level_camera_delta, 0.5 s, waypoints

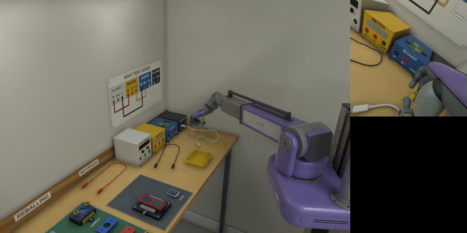R 123 776 1526, -6 99 -12, -92 -1 39, 7, tips 18 30 104, 18 66 105, 6 37 87, -8 31 78, -18 32 71. Base. Camera 845, 0 41 91, 100 0 0

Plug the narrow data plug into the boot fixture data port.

R510524454514430498499t500500500i500500500m500500500r500500499l500500500 B500500500
